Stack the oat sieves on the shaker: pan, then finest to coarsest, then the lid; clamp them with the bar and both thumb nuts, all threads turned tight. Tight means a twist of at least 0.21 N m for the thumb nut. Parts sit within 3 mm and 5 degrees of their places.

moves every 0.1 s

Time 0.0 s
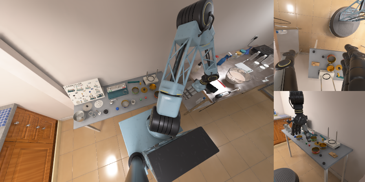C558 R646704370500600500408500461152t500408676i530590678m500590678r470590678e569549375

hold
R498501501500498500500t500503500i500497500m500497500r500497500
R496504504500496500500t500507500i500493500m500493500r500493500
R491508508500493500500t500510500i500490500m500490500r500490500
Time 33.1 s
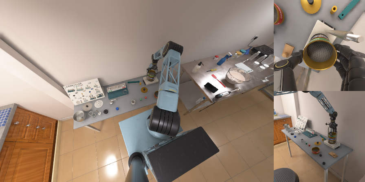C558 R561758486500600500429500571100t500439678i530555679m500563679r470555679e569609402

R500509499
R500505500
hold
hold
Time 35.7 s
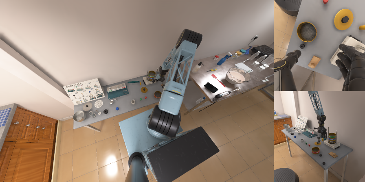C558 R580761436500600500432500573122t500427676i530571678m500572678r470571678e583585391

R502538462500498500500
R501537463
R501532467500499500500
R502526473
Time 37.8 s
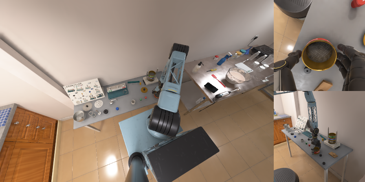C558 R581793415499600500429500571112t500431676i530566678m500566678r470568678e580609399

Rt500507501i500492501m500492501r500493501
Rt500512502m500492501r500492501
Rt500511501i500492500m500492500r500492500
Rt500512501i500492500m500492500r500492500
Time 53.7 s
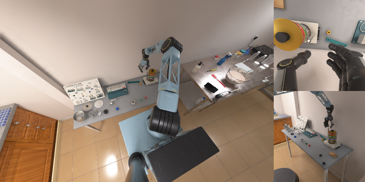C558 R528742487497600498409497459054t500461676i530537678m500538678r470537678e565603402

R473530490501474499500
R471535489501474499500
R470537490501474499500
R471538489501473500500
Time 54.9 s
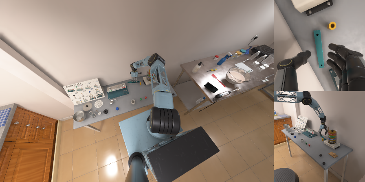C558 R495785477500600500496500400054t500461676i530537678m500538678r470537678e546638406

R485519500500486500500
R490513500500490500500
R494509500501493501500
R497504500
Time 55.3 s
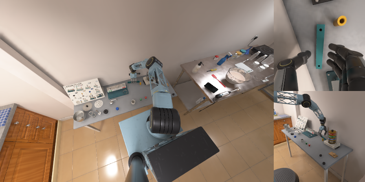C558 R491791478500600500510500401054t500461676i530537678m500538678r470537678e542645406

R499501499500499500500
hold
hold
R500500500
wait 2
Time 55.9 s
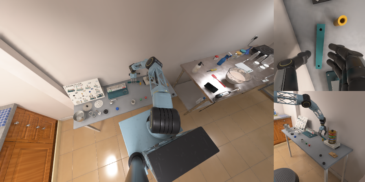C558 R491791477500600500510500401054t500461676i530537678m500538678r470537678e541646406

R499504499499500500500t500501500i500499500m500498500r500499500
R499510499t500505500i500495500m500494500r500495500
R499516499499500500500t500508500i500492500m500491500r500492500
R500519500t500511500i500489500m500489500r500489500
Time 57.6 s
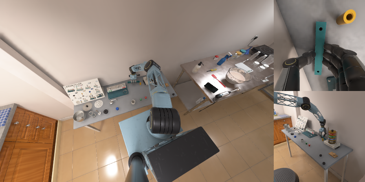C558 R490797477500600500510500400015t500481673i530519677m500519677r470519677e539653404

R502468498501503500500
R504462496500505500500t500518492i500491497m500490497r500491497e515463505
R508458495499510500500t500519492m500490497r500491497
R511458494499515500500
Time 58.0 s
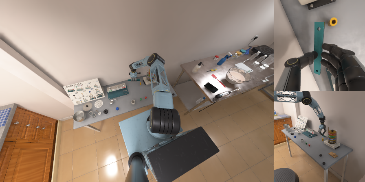C558 R493782475500600501499501400009t500483673i530516676m500515676r470515676e544638406

R514459494500521500500t500520491i500492498
R515463494499525500500
R517466496499527500500t500521490i500492498m500490498r500491498
R518468497499527500500
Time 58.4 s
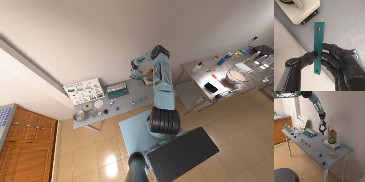C558 R499767473500600501464501407009t500483674i530515676m500515677r470515676e549620406

R517469497499527501500e513469496
R516471497499526500500e511471495
R516473498500525500500t500520491
R515474498500525500500t500519491i500493498m500491497r500492497
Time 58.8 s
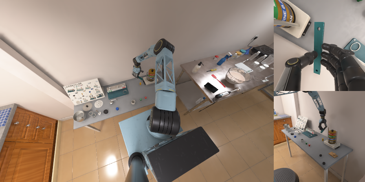C558 R506756472500600501432501427009t500483674i530515676m500515677r470515677e553607404

R514474498499524500500t500518492m500492498r500493498
R514474499499523500500t500517492i500495499m500493498r500494498
R514474500499523500500
R516474500500524500500t500516493m500494498
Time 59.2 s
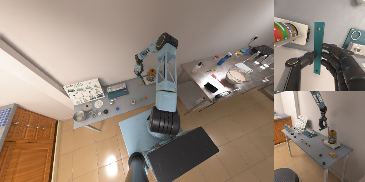C558 R512745472500600500411500455009t500483674i530515677m500515677r470515677e555595402

R517474500500525500500r500495499
R517474501500525500500t500515493i500496499
R518475502499524500500r500496499
R518477503499523500500t500514494m500495498e507484493
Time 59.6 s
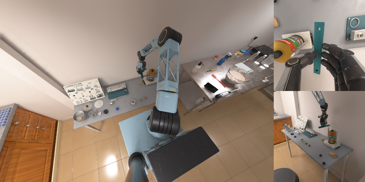C558 R519734473500600500401500489009t500483674i530516677m500515677r470515677e556585398

R520479504500524500500t500513494
R522481503500524500500
R523483504500524500500
R524487504500523500500m500494498
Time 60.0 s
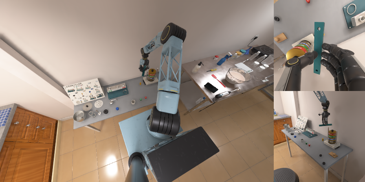C558 R528727474500600500403500524010t500483674i530516677m500516677r470515677e559579396

R526490505500523500500
R527493505499523500500
R528496505500524500500
R528499505500524500500
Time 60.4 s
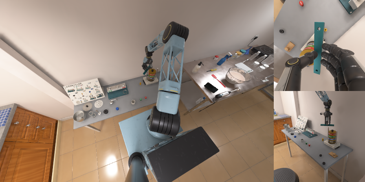C558 R540725476500600500417500556010t500483674i530516677m500515677r470515677e561577394

R529502504500523500500
R528504504500522500500
R526505504500522500500
R523505504500520500500
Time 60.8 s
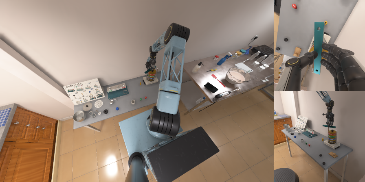C558 R551727478500600500439500579010t500483674i530516677m500515677r470515677e563578394

R521506503500518500500
R520506503500517500500
R519506503500515499500
R516505502501513499500
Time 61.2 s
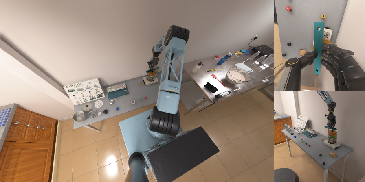C558 R559729480500600500459500591010t500483674i530516677m500515677r470515677e564581395

R511503501501510500500
R507501501500506500500
R504500501500503500500
R501500500
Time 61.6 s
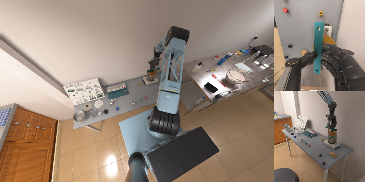C558 R562730480500600500467500595010t500483674i530516677m500515677r470515677e565582395

hold
hold
hold
hold
R499498502495500498500
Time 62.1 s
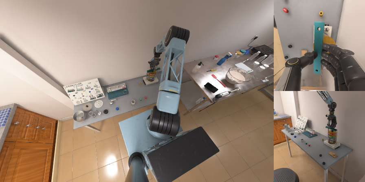C558 R562730480500600500467500595010t500483674i530516677m500515677r470515677e565581395

R499497504490500497500
R498498506487500496500
R498498506487500496500
R498497505488500496500
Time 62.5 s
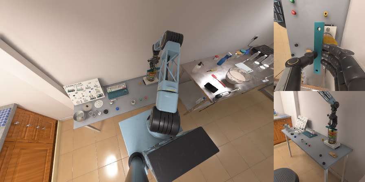C558 R562729482505599484468517593010t500483674i530516677m500516677r470515677e560591400

R498496505489499497500
R499498503493500498500
R500499501497500499500
Rt500514494i500496499m500495499r500496499
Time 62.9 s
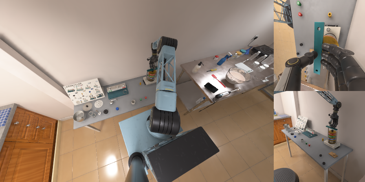C558 R561729483508596474468527591010t500483674i530516677m500516677r470515677e556600402

hold
hold
hold
R499500501t500512494
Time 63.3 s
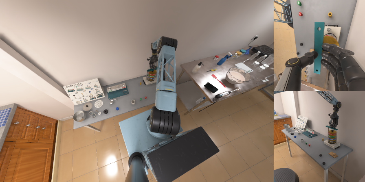C558 R562728483508596474468527591010t500483674i530516678m500516678r470516678e556600403

R499500503i500496499r500496499
R498501505t500512495
R498501505
R498501505t500511495
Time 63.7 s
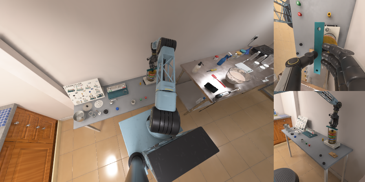C558 R561729484508596474468527591010t500483674i530517678m500516678r470516678e555602403

R498500506m500495498
R498500505499500500500
R498501505
R498501505
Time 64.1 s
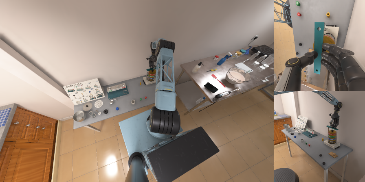C558 R560729487508596473468528590010t500483674i530517678m500516678r470516678e555606404

R498500505
R498501504
R499503503
R499505501
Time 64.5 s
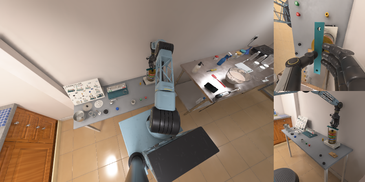C558 R560730489508596473468528590010t500483674i530517678m500516678r470516678e554610405

R500505500
R500505500
R500505500
R500505500
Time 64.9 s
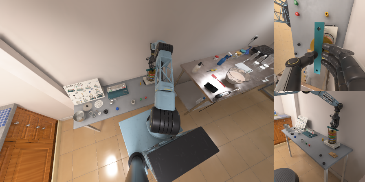C558 R559733489508596473468528590010t500483674i530517678m500516678r470516678e554612405

R500505500
R500506500
R500506500
R500506500
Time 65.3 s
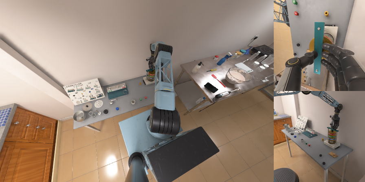C558 R560735489508596473468528590010t500483674i530517678m500516678r470516678e553614405

R500503500
hold
hold
Rt500508497i500497499m500497499r500497499
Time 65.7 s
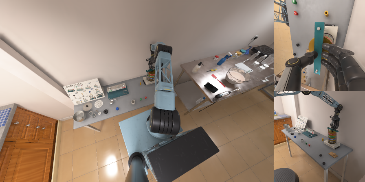C558 R560736489508596473468528590010t500483674i530517678m500516678r470516678e553615406

Rt500503499i500499500m500499500r500499500
Rt500499500i500501500m500501500r500501500
hold
R500499499t500499500i500501500m500501500r500501500
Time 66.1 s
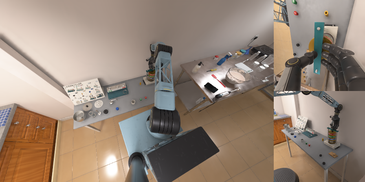C558 R560736489508596473468528590012t500482675i530517678m500517678r470517678e553615406

R500498499t500499500i500502500m500502500r500502500
R500491499502500500500t500497500i500504500m500503500r500504500
R500484498503500501500t500492500i500507500m500507500r500508500e508473494
R503479493504498501500t500488501i500510500m500510500r500510500e513463492
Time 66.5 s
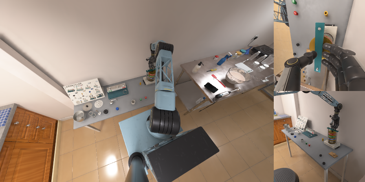C558 R560733488508597475468526591018t500480675i530521678m500520678r470521678e555609405

R508480486504497502500t500486501i500511500m500512500r500511500e514457489
R514485475504494502500t500486501i500512500m500512500r500512500e516450485
R519490465504491501500i500509500m500509500r500509500e519450483
R523500458504488501500t500493500
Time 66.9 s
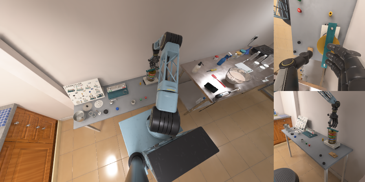C558 R565727479508598482460520589046t500465676i530534678m500534678r470534678e561589399

R526510456503486502500m500503500
R528525456503483502500
R529538458503480503500
R529547460503478503500
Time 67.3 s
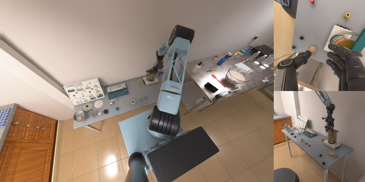C558 R576736461508599489438513578052t500461676i530536678m500536678r470536678e572580393

R529550462503477503500
R528551463503477503500
R527552463503477503500
R528552463503477503500
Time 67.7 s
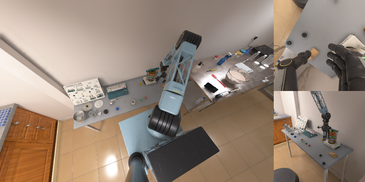C558 R588758446506600496416507553052t500461676i530536678m500537678r470536678e585588391

R528552463503477504500
R528551464502478504500
R527549466502478503500
R523543470501481502500
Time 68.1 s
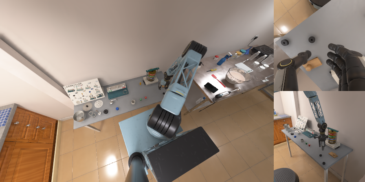C558 R599779431501600500403501523052t500461676i530536678m500537678r470536678e601602388

R518535476501485501500
R513524483500490500500
R508515489500493500500
R504507495
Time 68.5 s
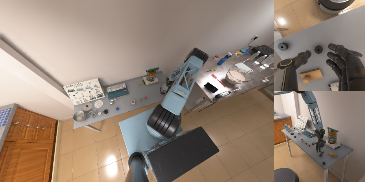C558 R605791423500600500400500506052t500461676i530536678m500537678r470536678e608612385

hold
hold
hold
hold
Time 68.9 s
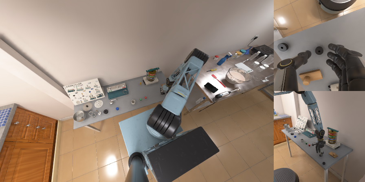C558 R606791423500600500400500505052t500461676i530536678m500537678r470536678e609612385

R500505500t500502500i500497500m500497500r500497500
R500511501t500506500i500494500m500494500r500494500
R499516501t500509500i500491500m500491500r500491500
R500516501500500499500t500511500i500489500m500489500r500489500
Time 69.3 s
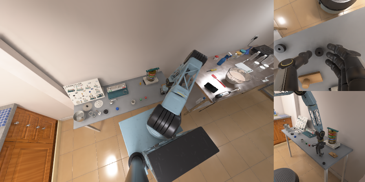C558 R605795423500600500400500505043t500466676i530531678m500532678r470531678e609616386

R500511500t500512500i500489500m500489500r500489500
Rt500503499i500498499m500498499r500498499
Rt500499500i500499500m500499500r500499500
R500500500i500498500r500498500
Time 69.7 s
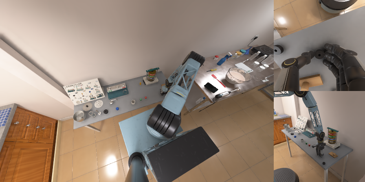C558 R605798423500600500400500505031t500472676i530524678m500526678r470524678e607619387

Rt500505499i500497500m500496500r500497500
Rt500510498i500495499m500494499r500495499
Rt500513496i500495498m500493498r500495498
R500498500t500511497
